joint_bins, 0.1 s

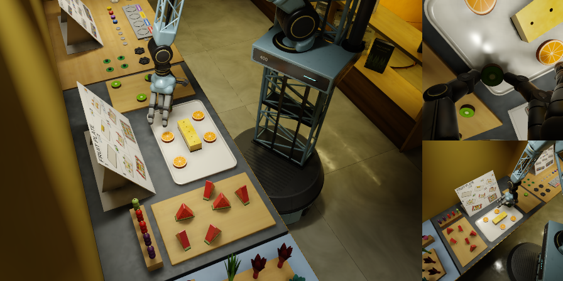R joints 43 39 5 123 -7 17 -57, 471 -335 70, 1 1 -100, 91 41 1, 41, tips 0 -34 176, 30 113 166, 0 31 178, -30 114 166. Torso joints 575. Base. Camera 1249 511 1129, -52 -41 -75, -62 79 0

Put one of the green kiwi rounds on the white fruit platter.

118 132 124 123 136 128 127 45 128 128 128 128 128 128 128 128 128 128 128 128 128 128 128 128
